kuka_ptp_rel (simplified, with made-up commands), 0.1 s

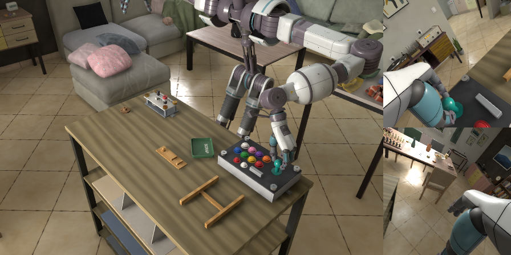R joints 116 98 -62 138 -97 99 -119, 419 -458 1313, -1 0 -100, 90 -44 -1, 119, tips 21 -14 152, 30 130 154, 6 130 155. L joints 107 92 -102 112 48 -86 102, 526 680 1006, -2 1 -100, -24 -97 0, 16, tips 21 -32 153, 23 -82 155, 9 -54 91. Torso joints 517. Base. Camera 1390 1165 1862, -52 -61 -60, -76 65 0

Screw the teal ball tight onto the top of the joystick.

L: PTP_REL {A1 -0.73, A2 1.70, A3 0.47, A4 0.33, A5 -0.27, A6 5.73, A7 -6.89}
L: GRIP(12.5)
